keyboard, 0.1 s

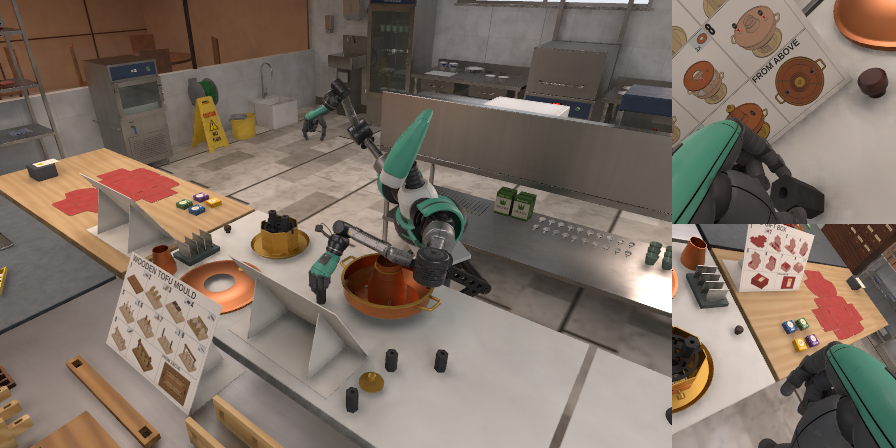R -91 564 1757, -1 100 0, -100 -1 6, 28, tips 15 17 124, 15 77 125, 7 43 74, -10 40 66, -21 39 60. L -59 925 1220, 0 100 0, 69 0 73, 16, tips 15 -24 124, 15 -66 125, 6 -44 74, -10 -40 66, -21 -39 59. Base. Camera 981, 0 48 88, 100 0 0

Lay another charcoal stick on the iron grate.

L> x16 thumb 0 -3 -1 index 0 2 -1 little 1 0 0
